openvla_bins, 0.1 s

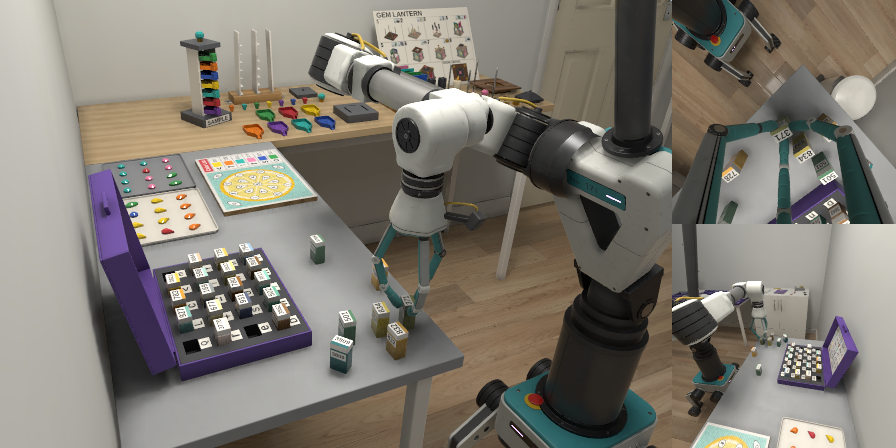R 116 127 894, -2 87 50, -78 30 -56, 19, tips 0 -18 199, 13 7 198, -13 8 199. Base. Camera 594, 3 -87 -49

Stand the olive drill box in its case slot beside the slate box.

128 116 121 128 128 128 5 128 128 128 128 128 128 128 128 128 128 128 128
